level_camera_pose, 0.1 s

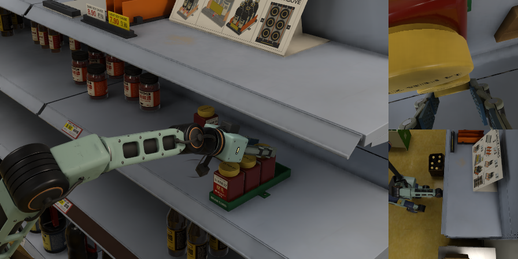R 175 641 1147, 68 41 61, -67 0 74, 49. Camera 755, 0 46 89, 100 -1 0
R544660537568541561433500574049

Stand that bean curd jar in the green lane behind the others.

R543661537568541561433500575040
